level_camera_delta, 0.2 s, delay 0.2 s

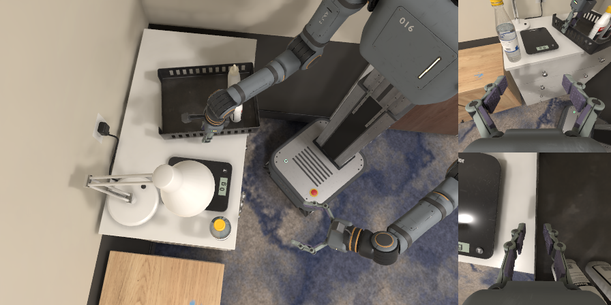R -81 1077 407, -26 96 -2, -8 0 100, 35. L 199 985 98, -82 47 33, 37 0 93, 102. Camera 2077, 0 95 30, 100 0 0

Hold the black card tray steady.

R500500500500500500465 L500500500
